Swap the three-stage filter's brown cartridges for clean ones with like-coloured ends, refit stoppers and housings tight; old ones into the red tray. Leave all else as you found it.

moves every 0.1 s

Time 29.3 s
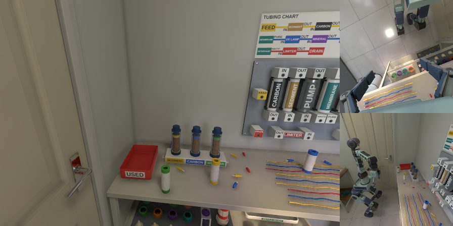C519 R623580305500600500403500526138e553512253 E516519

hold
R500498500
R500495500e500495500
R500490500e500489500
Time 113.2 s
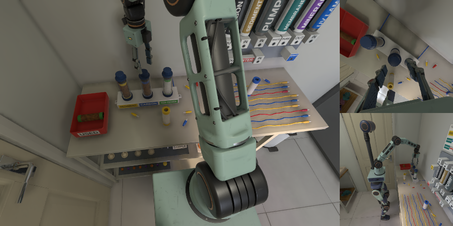C557 R471620394501600500552499585064e512521323 E492557

R497502499500498501500
hold
hold
R500512500
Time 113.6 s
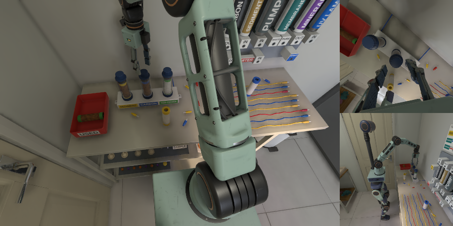C557 R470621394500600500550500586064e512522323 E492557

R500522500500500500488
R500521500
R500512500
hold
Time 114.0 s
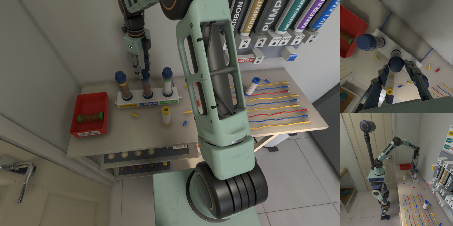C557 R470628394500600500550500586052e511524325 E492557

hold
R500500500
R500500500500500500460
R500500500500500500460
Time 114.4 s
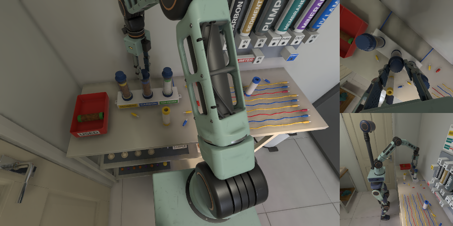C557 R470629394500600500550500586049e511524325 E492557

R500500500500500500460
R500500500500500500461
hold
hold
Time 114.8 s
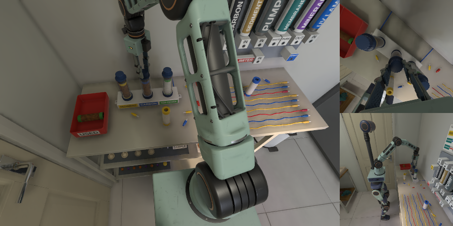C557 R470629394500600500550500586038e511524325 E492557

R500500500500488500500
R500500500500466500500
R500500500500449500500
R500500500500444500500e515504507
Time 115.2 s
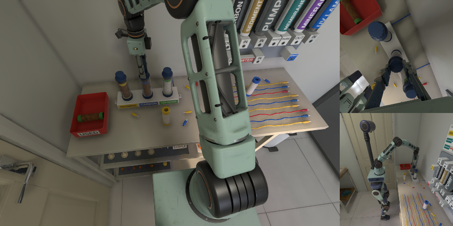C557 R470629394500600501499499600038e513524326 E492557

R500500500499444500500
R500500499499444501500
R500500499499445501500
R500500499499445500500
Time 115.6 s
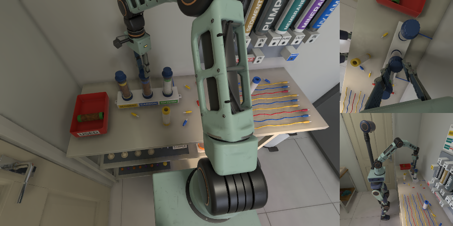C557 R470628394500600501425499566038e519526329 E492557

R500500499499445500500e514507509
R500500498499444500500
R501500498499444500500
R501500498499444500500
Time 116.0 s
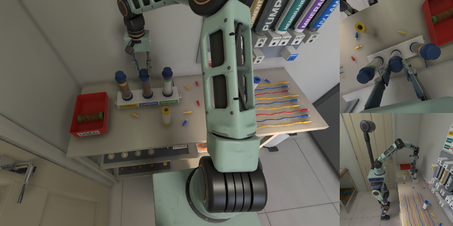C557 R470628394500600501401500488038e525528332 E492557

R501500498499445500500e513510510
R501500498499445500500
R501500498499444499500
R501500498499445499500
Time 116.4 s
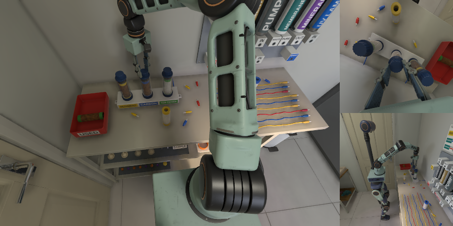C557 R469628394500600501442501418038e530532335 E492557

R502500498499445499500e512513509
R502500499499444500500
R502500499499444500500
R502500499499444500500
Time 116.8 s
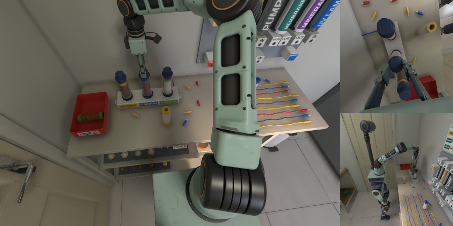C557 R469628394500600501522501402038e535536339 E492557

R502500499499445500500e510513508
R502500499499445500500
R502500500499445500500
R501500500499444500500e508514507
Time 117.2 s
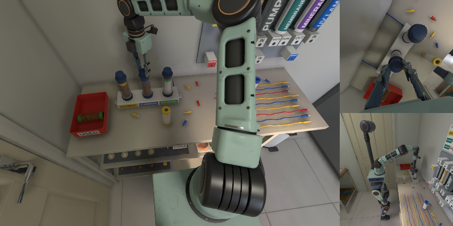C557 R470628394500600501587501451038e539541342 E492557

R501500500500445500500
R501500500500445500500
R501500500500445500500e506514507
R501500500500445500500
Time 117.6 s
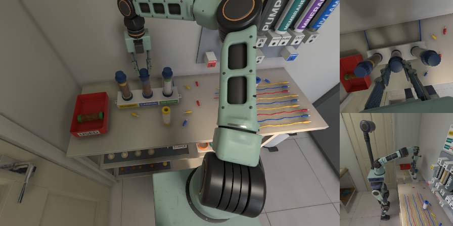C557 R470628394500600501598500521038e542547344 E492557

R500500500500456500500
R500500500500478500500
hold
hold
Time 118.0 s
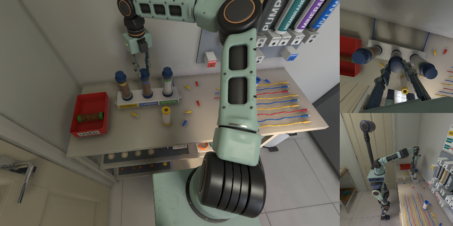C557 R470628394500600501582500557038e543549345 E492557

R500500500500498500511
R500500500500501500500
R500500500500521500500
R500500500500543500500e496493497
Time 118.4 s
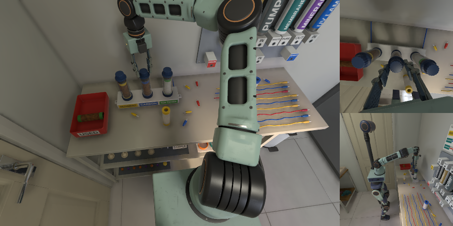C557 R470628394500600501592500539049e543548345 E492557

R500499500500553500500
R499500500500555500500
R500500499500556499500e493489495
R500500500500556500500
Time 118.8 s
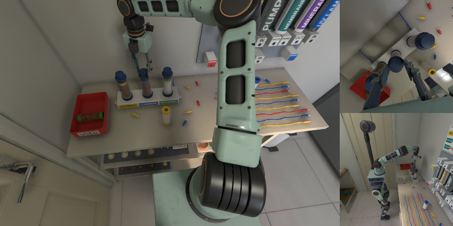C557 R470627394500600500595500469049e540543343 E492557

R501500501500556500500
R500499500500555500500
R499499499500555499500e491489494
R500500500500556499500
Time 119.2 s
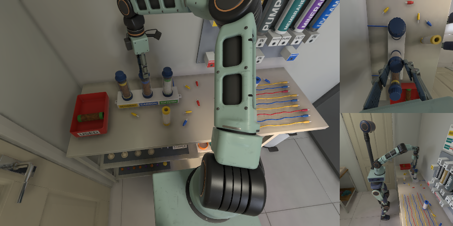C557 R470627394500600500531500405049e537538340 E492557

R500501500500555500500
R500500500500556500500
R500500500500556500500e491491494
R500499501500555500500
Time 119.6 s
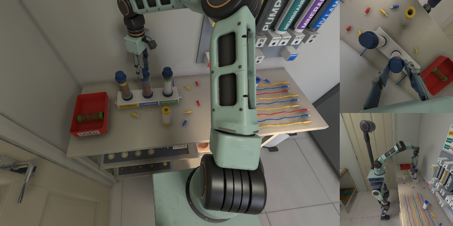C557 R470628394500600500449500414049e532534337 E492557

R500500500500555500500
R500499500500555499500
R500500499500556499500e489493493
R500500500500555500500
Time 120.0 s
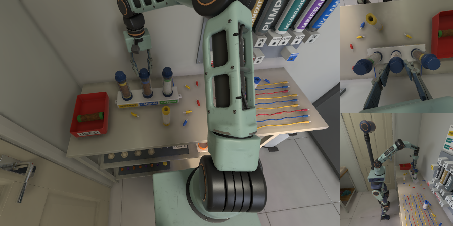C557 R470627394500600500405500470049e527530334 E492557

R501500500500555500500
R500500500500555500500
R499500500500555499500
R500500500500555499500e489495494
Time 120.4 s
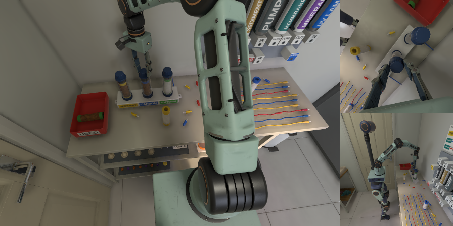C557 R470627394500600500419500559049e521527330 E492557

R500500500501555500500
R501500501501555500500
R500499500500555499500
R500500500500552499460
